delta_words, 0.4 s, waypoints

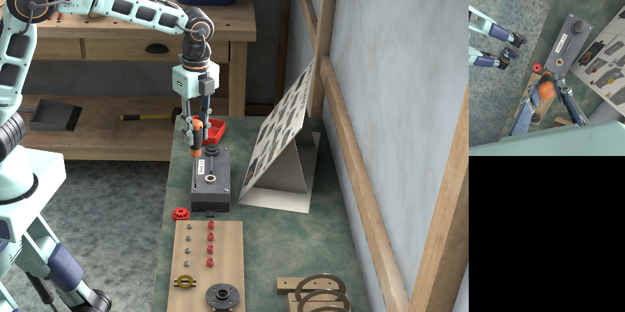R -73 809 1298, -1 100 0, 75 1 66, 32. Base. Camera 1051, 1 56 83, 100 -3 0

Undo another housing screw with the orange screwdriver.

R left 1 near 1 cw 52 close 32 B500500500
